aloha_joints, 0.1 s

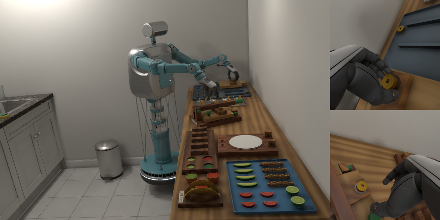R joints 89 35 -82 41 -102 52 -155, 703 -375 186, 4 16 -99, 97 -25 -1, 28, tips 14 17 124, 15 77 125, 6 43 74. L joints 33 43 -1 76 51 -72 -21, 545 476 86, -1 1 -100, -98 19 1, 34, tips 15 -22 124, 24 -71 126, 6 -72 125. Torso joints 368. Base. Camera 1432 -2074 734, -52 80 -31, 85 51 -11
[0.571, 0.744, -0.015, 1.320, 0.890, -1.255, -0.361, 0.36, 0.015, -0.022, 0.124, 0.024, -0.071, 0.126, 0.006, -0.072, 0.125, 1.551, 0.617, -1.437, 0.712, -1.780, 0.904, -2.704, 0.30, 0.014, 0.017, 0.124, 0.015, 0.077, 0.125, 0.006, 0.043, 0.074, 0.368, 0.000, 0.000, 0.000]

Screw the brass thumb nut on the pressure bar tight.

[0.517, 0.666, -0.016, 1.495, 0.466, -1.316, 0.273, 0.35, 0.015, -0.023, 0.124, 0.024, -0.071, 0.126, 0.006, -0.072, 0.125, 1.550, 0.613, -1.437, 0.706, -1.779, 0.903, -2.708, 0.29, 0.015, 0.017, 0.124, 0.015, 0.078, 0.125, 0.006, 0.043, 0.074, 0.368, 0.000, 0.000, 0.000]
